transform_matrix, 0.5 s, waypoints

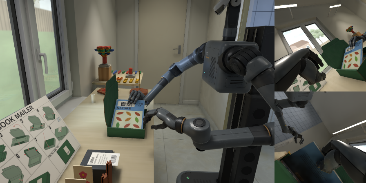R 547 -105 820, 28 89 -35, -14 40 90, 0, tips 17 39 123, 24 57 124, 6 55 124, -13 53 120. L 441 267 868, 65 -40 -64, -54 34 -77, 20, tips 17 -29 123, 25 -65 125, 6 -65 124, -14 -65 121. Base. Camera 467 1025 1242, 5 -96 -29, -100 -6 1
right matrix: -0.949 -0.140 0.283 0.547 0.207 0.402 0.892 -0.105 -0.239 0.905 -0.353 0.820; gripper: 0.000; thumb: 0.017 0.039 0.123; index: 0.024 0.057 0.124; middle: 0.006 0.055 0.124; ring: -0.013 0.053 0.120
left matrix: -0.529 -0.542 0.652 0.441 -0.848 0.345 -0.402 0.267 -0.007 -0.766 -0.643 0.868; gripper: 0.020; thumb: 0.017 -0.029 0.123; index: 0.025 -0.065 0.125; middle: 0.006 -0.065 0.124; ring: -0.014 -0.065 0.121
base: 0.000 0.000 0.000

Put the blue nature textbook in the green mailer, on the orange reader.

right matrix: -0.947 -0.054 0.318 0.546 0.238 0.546 0.803 -0.120 -0.217 0.836 -0.504 0.794; thumb: 0.020 0.067 0.109; index: 0.022 0.032 0.111; middle: 0.006 0.042 0.117; ring: -0.013 0.050 0.119
left matrix: -0.529 -0.542 0.653 0.441 -0.849 0.345 -0.402 0.268 -0.007 -0.766 -0.642 0.868
